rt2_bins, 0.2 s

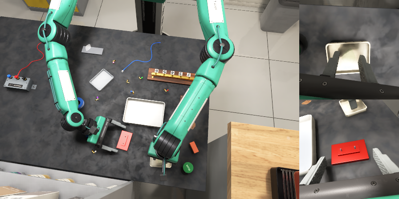R 791 40 21, 7 81 -58, 100 -9 0, 96. L 840 235 23, 16 -2 -99, -9 -100 1, 39. Base. Camera 904 203 880, -35 -7 -94, -20 98 0

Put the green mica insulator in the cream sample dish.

0 127 121 153 128 128 128 31 128 128 153 128 128 128 164 128 128 128
